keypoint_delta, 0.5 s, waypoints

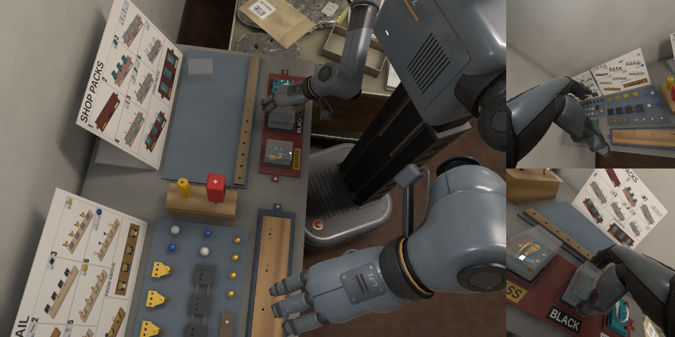R 148 1047 582, -2 100 1, -99 -2 12, 75, tips 16 1 123, 28 92 124, 6 93 124, -14 43 56. L 120 540 43, 0 100 0, 94 0 34, 96, tips 17 13 122, 29 -106 123, 6 -107 125, -18 -107 121. Base. Camera 1097, 5 93 36, 100 -6 0

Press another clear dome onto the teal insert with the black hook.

R501502500518500499482499502t500492500i501509500m500509500r500499505 L500500500 B500500500
